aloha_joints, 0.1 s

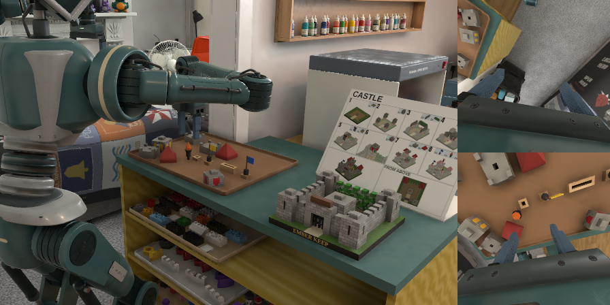R joints 80 55 -79 121 -93 96 90, 384 -212 912, -1 -1 -100, -43 -90 1, 62. L joints 127 42 -110 88 -63 97 -137, 478 233 1102, 0 0 -100, 0 100 0, 110. Torso joints 346. Base. Camera -820 -830 1322, 88 35 -33, 38 -93 2
[2.218, 0.729, -1.914, 1.531, -1.106, 1.699, -2.392, 1.00, 1.403, 0.961, -1.378, 2.107, -1.621, 1.679, 1.578, 0.56, 0.346, 0.000, 0.000, 0.000]

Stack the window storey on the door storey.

[2.218, 0.729, -1.914, 1.530, -1.105, 1.700, -2.393, 1.00, 1.407, 0.779, -1.391, 1.981, -1.650, 1.680, 1.482, 0.56, 0.346, 0.000, 0.000, 0.000]
